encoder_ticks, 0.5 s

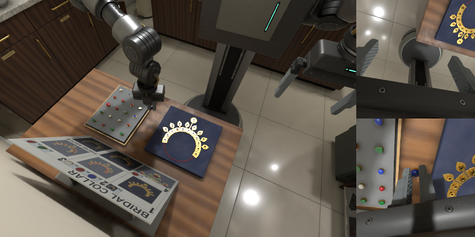R joints 103 34 -114 113 -71 4 150, 480 -244 91, -1 -1 -100, -30 96 -1, 12. L joints 142 18 -122 97 -72 47 163, 500 180 383, 0 0 -100, 0 -100 0, 110. Torso joints 687. Base. Camera 826 -6 679, -49 -17 -85, -37 93 3
3220,2431,747,3333,1244,2090,3759,12,3661,2253,663,3154,1227,2578,3898,110,687,0,0,2048

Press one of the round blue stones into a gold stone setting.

3194,2216,774,3133,1250,2147,3733,0,3661,2253,663,3153,1227,2579,3897,110,687,0,0,2048
